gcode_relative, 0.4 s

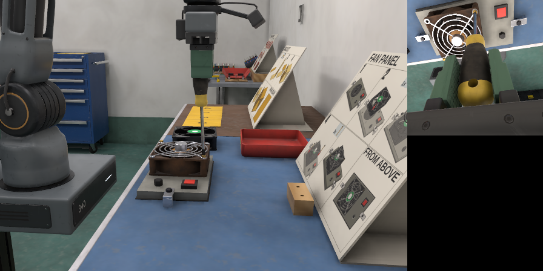R 439 -48 230, 0 0 -100, 2 -100 0, 31. Base. Camera 503 -768 288, -8 97 -25, 100 9 1

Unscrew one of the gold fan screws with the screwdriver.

G91 G1 X1.9 Y-0.4 Z5.1 A0.2 B0.4 C0.0 S21.7
